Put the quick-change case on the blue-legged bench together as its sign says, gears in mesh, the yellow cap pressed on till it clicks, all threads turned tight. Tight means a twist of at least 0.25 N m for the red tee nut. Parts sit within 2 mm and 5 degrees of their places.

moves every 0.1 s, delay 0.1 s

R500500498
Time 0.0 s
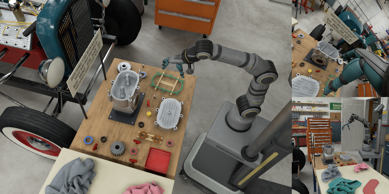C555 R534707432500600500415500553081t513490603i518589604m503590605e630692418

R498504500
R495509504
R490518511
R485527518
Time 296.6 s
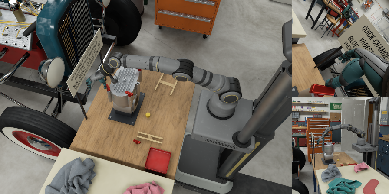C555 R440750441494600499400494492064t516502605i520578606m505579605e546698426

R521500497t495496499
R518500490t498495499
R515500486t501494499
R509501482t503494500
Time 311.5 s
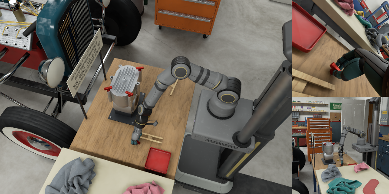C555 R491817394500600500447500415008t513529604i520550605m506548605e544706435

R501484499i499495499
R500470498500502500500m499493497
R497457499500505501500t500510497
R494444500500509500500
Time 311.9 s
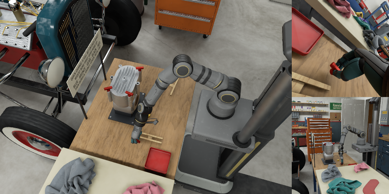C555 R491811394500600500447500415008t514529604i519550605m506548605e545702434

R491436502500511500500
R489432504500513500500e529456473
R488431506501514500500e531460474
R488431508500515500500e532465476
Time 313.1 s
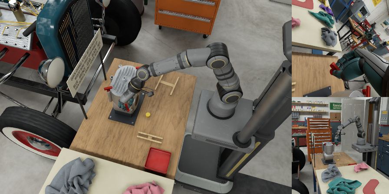C555 R479746411499600500412499453008t514528604i519550605m506548605e574670420

R492468559501521499500
R492478564501522499500
R492487567501522500500
R491495568500523500500
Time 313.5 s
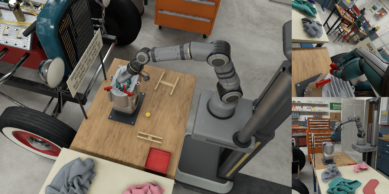C555 R476735431500600500403500476008t514528604i519550605m506548605e576669421

R491501569500524500500
R491506567500524500500
R490510566501524500500
R490513564501524501500
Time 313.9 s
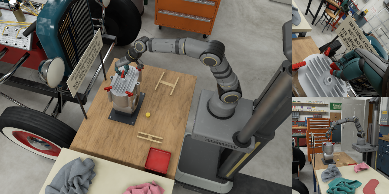C555 R472735455500600499400501504008t514528604i519550605m506548605e571672425

R489516561501524501500
R489517554501523501500t499511496i500496498
R489517546501521500500e468530511
R492516533501516500500e474527509
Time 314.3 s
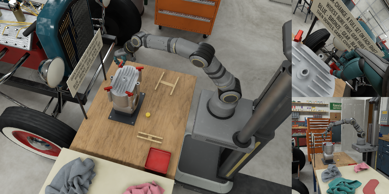C555 R468740475500600500405500531008t513528604i520550605m506548605e562678429

R495514521501511500500e480522507
R498509510500506501500
hold
hold
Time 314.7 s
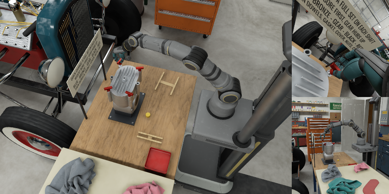C555 R465745483500600500410500543008t513528604i520550604m506548605e556684430

hold
R501500497501500500500
hold
hold
hold
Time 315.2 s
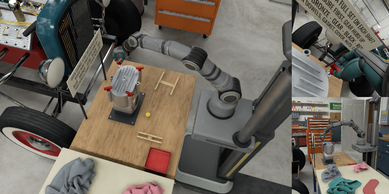C555 R465745483500600500410500543008t513528604i520550604m506548605e556685430

hold
hold
R502500498
hold
hold
R502500498
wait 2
R502501498501500501500
R502502499503500502500
R502503499504500503500
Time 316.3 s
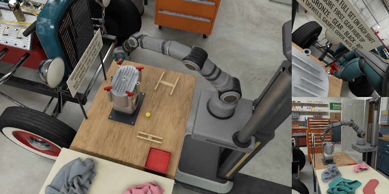C555 R465745483499600501410499543008t513528604i520550604m506548605e556684430

R502503499504500503500
R502505499
R501506498
R501508498501500501500
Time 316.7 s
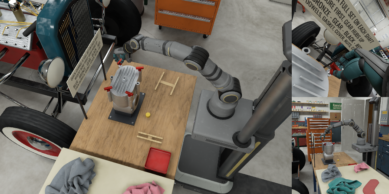C555 R466746484496600504410495543008t513528604i520550604m506548605e557683429

R501508498
Rt501511496
hold
hold
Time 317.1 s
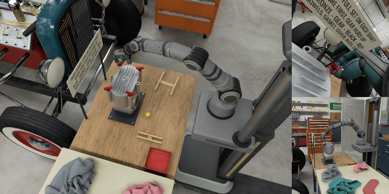C555 R465748484496600505410494543008t513529604i520550605m506548605e557683429

R500500498t500508498i500497499m499495498
R499498498t500503500i500499500m500498500
R497498499t500499500i500501500m500501500
R496499499499500501500
R494500500t500500499
R493501500t501503499
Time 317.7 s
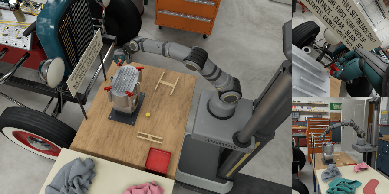C555 R464748484495600504410494543013t512524605i520550605m506549605e556684429

R491501499t501502499i500503500m500503500
R489501498499500501500i500504500m500504500
R487502497t502499499i500510501m500512500
R485502496t502495499i500514501m500516500
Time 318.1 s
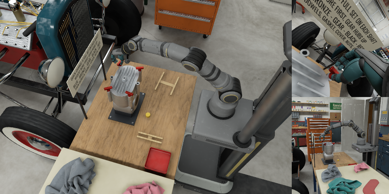C555 R462748484495600504410494543022t511517605i520553604m506551605e555686430

R483502496500500502500t503491499i500518501m500519500
R483502497t503488499i500519500m500519500
R484502502t502488499m500514500
R485502507t501491499
